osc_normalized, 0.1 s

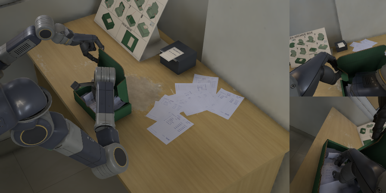R 481 17 17, 0 -1 -100, 50 86 -1, 19, tips 15 28 124, 23 61 124, 6 63 124, -10 41 64, -21 39 58. L 544 76 158, 14 -43 -89, -98 4 -17, 4, tips 15 -40 121, 23 -60 125, 6 -59 124, -10 -43 56, -22 -42 51. Base. Camera -220 -884 1060, 54 51 -67, 68 -73 0

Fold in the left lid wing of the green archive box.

[0.000, 0.000, 0.000, 0.000, 0.000, 0.000, 0.54, 0.000, 0.000, 0.000, 0.000, 0.000, 0.000, 0.000, 0.000, 0.000, 0.000, 0.000, 0.000, 0.000, 0.000, 0.000, -0.005, 0.077, 0.039, 0.000, 0.000, 0.000, 0.58, 0.000, 0.063, 0.012, -0.001, -0.041, 0.007, -0.001, -0.029, 0.010, 0.001, 0.008, 0.013, -0.003, 0.006, 0.007, 0.000, 0.000, 0.000]
